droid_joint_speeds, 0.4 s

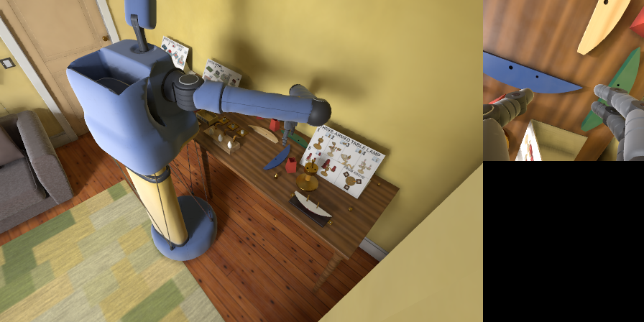R joints 89 70 -111 109 -69 -9 117, 642 -535 916, 2 0 -100, 98 18 1, 95, tips 0 -59 177, 15 58 178, -15 58 178. Torso joints 853. Base. Camera -588 -1024 2082, 55 39 -74, 58 -82 0

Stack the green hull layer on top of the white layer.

[-0.06, -0.31, 0.05, -0.53, 0.05, 0.16, 0.56, 0.37, 0.000, 0.000, 0.000, 0.000, 0.000, 0.000, 0.000, 0.000, 0.000, 0.001, 0.000, 0.000, 0.000]
